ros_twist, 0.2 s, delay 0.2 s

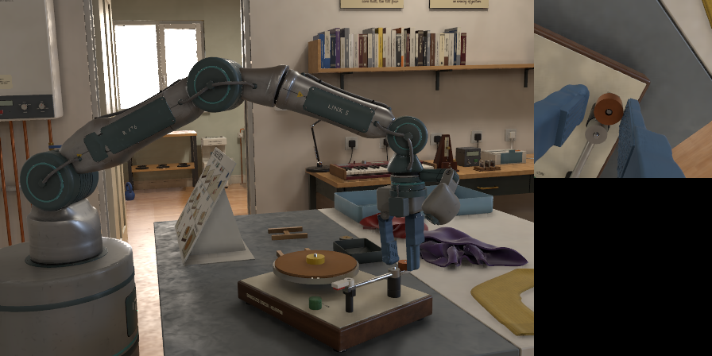R 719 -267 113, 3 -5 -100, 57 -82 6, 34. Base. Camera 278 -1240 460, 16 97 -16, 98 -17 -3

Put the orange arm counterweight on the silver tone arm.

twist: {linear: {x: 0.000, y: 0.000, z: 0.005}, angular: {x: 0.00, y: 0.00, z: 0.00}}
gripper: {position: 0.034}
cmd_vel: {linear: {x: 0.000, y: 0.000}, angular: {z: 0.00}}
